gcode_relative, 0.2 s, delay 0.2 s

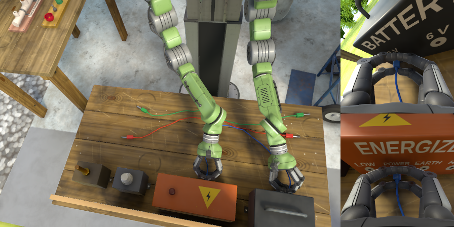R 658 56 54, 83 0 -56, -1 -100 0, 0, tips 18 -5 131, 18 5 131, -18 9 130, -18 -10 130. L 662 359 53, 83 33 -45, -1 -80 -60, 0, tips 18 4 131, 18 -5 131, -18 -11 131, -18 9 130. Base. Camera 843 60 1041, -40 -18 -90, -17 98 -12

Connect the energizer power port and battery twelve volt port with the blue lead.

T1 G91 G1 X-0.3 Y0.1 Z0.2 A0.0 B0.0 C0.0 S0.1
T2 G91 G1 X-0.3 Y0.1 Z0.2
M100 (base) -0.5 -0.1 0.0
